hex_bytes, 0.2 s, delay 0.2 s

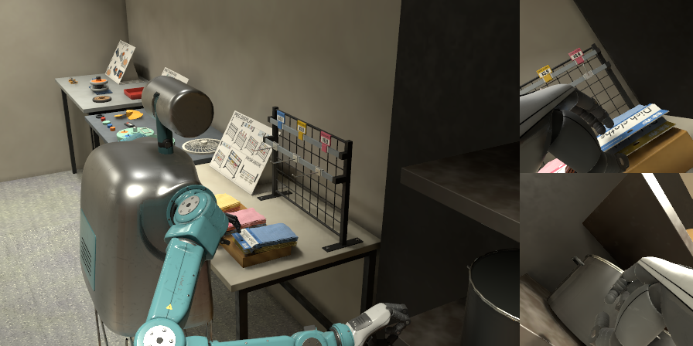R 293 743 962, 78 57 24, 55 -82 17, 6, tips 18 32 107, 18 62 108, 6 43 74. L -98 924 1731, 71 70 3, -66 69 -30, 40, tips 15 -19 124, 21 -73 125, 4 -74 125. Base. Camera 1005, 0 37 93, 100 0 0

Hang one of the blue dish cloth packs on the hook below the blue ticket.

800800800800800800F138008008008008008008008008007EB7938568027F880B962800800800800800800800800800800800800
